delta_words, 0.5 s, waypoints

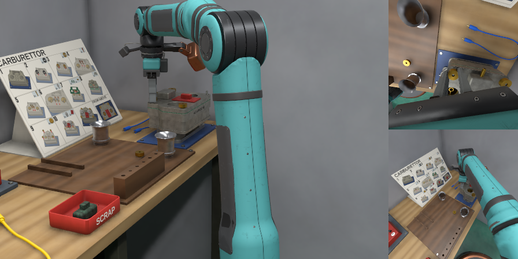R -123 417 1658, 0 100 0, -1 0 100, 22. Camera 539, 0 30 95, 100 0 0

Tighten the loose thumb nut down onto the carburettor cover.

R right 0 cw 55 close 22
